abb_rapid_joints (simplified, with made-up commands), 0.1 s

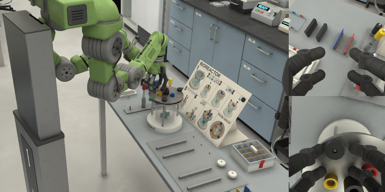R joints -29 3 65 39 52 -137 78, 502 31 190, 0 -1 -100, 100 5 0, 32, tips 18 -24 146, 18 24 147, -18 23 146, -18 -24 147. L joints -3 -41 72 87 16 -93 133, 535 225 247, 64 17 -75, 25 -97 0, 32, tips 18 24 147, 18 -24 147, -18 -25 147, -18 24 147. Torso joints 780. Base. Camera -481 -1223 1033, 51 71 -49, 82 -57 3
T_ROB_R: MoveAbsJ [-28.7,2.6,65.5,39.4,51.8,-137.5,78.0], v10, fine, tool0;
T_ROB_R: g_MoveTo 32.3;
T_ROB_R: Set_thumb [18.1,-24.2,146.3];
T_ROB_R: Set_index [18.4,24.1,146.6];
T_ROB_R: Set_middle [-18.4,23.5,146.1];
T_ROB_R: Set_ring [-18.4,-23.7,146.8];
T_ROB_L: MoveAbsJ [-3.0,-41.3,71.9,86.6,15.8,-92.7,133.5], v10, fine, tool0;
T_ROB_L: g_MoveTo 32.2;
T_ROB_L: Set_thumb [18.4,24.2,146.8];
T_ROB_L: Set_index [18.4,-24.0,146.6];
T_ROB_L: Set_middle [-18.4,-24.6,146.6];
T_ROB_L: Set_ring [-18.4,24.2,146.7];
Set_torso [779.8];
Set_base [0.0,0.0,0.0];

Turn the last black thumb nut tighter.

T_ROB_R: MoveAbsJ [-28.7,2.1,65.9,39.6,51.9,-137.6,78.1], v20, fine, tool0;
T_ROB_R: g_MoveTo 30.8;
T_ROB_R: Set_thumb [18.1,-24.1,146.2];
T_ROB_R: Set_index [18.4,22.1,146.6];
T_ROB_R: Set_middle [-18.4,22.5,147.1];
T_ROB_R: Set_ring [-18.4,-21.7,146.8];
T_ROB_L: MoveAbsJ [-3.0,-41.3,71.9,86.7,15.7,-92.6,133.5], v10, fine, tool0;
T_ROB_L: g_MoveTo 32.3;
T_ROB_L: Set_index [18.4,-24.2,147.3];
T_ROB_L: Set_middle [-18.4,-24.5,146.6];
T_ROB_L: Set_ring [-18.4,24.1,146.8];
Set_base [-0.1,0.1,0.0];
